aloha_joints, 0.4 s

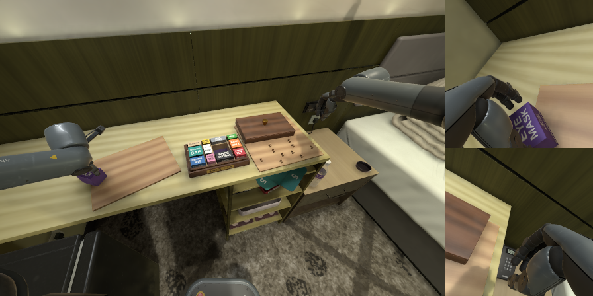R joints 86 71 -99 72 96 -38 21, 729 -419 141, -1 1 -100, 100 0 -1, 13, tips 17 32 124, 25 62 125, 6 62 124, -13 40 66. L joints 60 104 -89 122 52 -73 123, 473 506 75, 0 0 -100, -25 -97 0, 78, tips 16 1 124, 28 -94 125, 6 -94 125, -13 -40 67. Torso joints 666. Base. Camera 130 1 561, 69 1 -73, 2 -100 0
[1.049, 1.813, -1.545, 2.128, 0.900, -1.281, 2.139, 0.81, 0.016, 0.001, 0.124, 0.028, -0.094, 0.125, 0.006, -0.094, 0.125, -0.013, -0.040, 0.067, 1.505, 1.246, -1.736, 1.261, 1.683, -0.656, 0.369, 0.14, 0.017, 0.032, 0.124, 0.025, 0.062, 0.125, 0.006, 0.062, 0.124, -0.013, 0.040, 0.066, 0.666, 0.000, 0.000, 0.000]

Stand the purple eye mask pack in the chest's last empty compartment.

[1.031, 1.795, -1.553, 2.115, 0.879, -1.268, 2.159, 0.81, 0.016, 0.000, 0.124, 0.028, -0.094, 0.125, 0.006, -0.094, 0.125, -0.013, -0.040, 0.066, 1.506, 1.247, -1.736, 1.262, 1.682, -0.656, 0.370, 0.14, 0.017, 0.032, 0.124, 0.025, 0.062, 0.125, 0.006, 0.062, 0.124, -0.013, 0.040, 0.067, 0.666, 0.000, 0.000, 0.000]
